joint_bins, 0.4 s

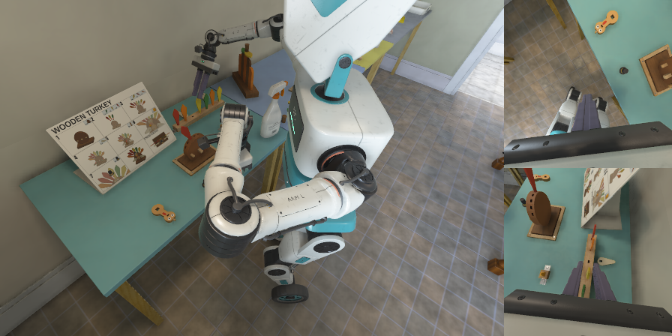R joints -54 109 34 73 -42 61 -69, 510 -473 130, 29 42 -86, 78 -63 -4, 25. L joints 106 31 -94 126 -76 86 -57, 316 84 182, 0 0 -100, 50 -87 0, 0. Torso joints 359. Base. Camera 306 578 820, -6 -65 -75, -100 1 7

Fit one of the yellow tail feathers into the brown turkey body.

120 138 106 122 155 110 106 50 128 128 128 128 129 128 128 1 127 128 128 128
